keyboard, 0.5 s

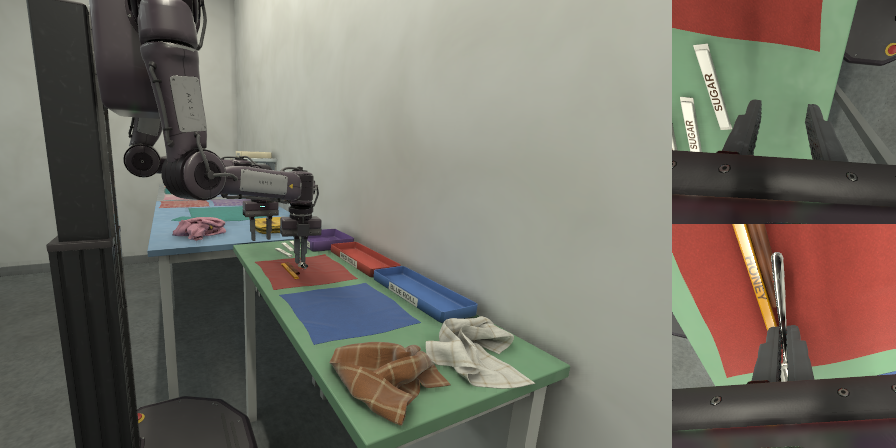R -93 309 955, 0 100 0, 96 0 29, 5. L -245 292 1135, 0 100 0, -90 0 -44, 40. Base. Camera 365, 1 21 98, 100 -3 0

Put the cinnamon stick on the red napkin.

R> a22 f21 w30 q8 x1
